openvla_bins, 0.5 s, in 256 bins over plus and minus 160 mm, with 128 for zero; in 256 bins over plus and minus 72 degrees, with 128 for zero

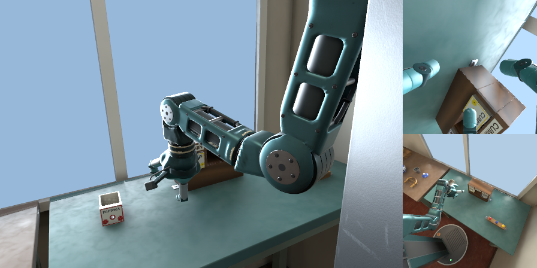R -70 122 750, -18 49 85, -26 -86 44, 83, tips 0 -50 152, 43 25 153, -43 25 153. Base. Camera 430, -4 -95 -30

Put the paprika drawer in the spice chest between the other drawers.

45 143 87 128 123 128 143 128 128 128 128 128 128 128 128 128 128 128 128
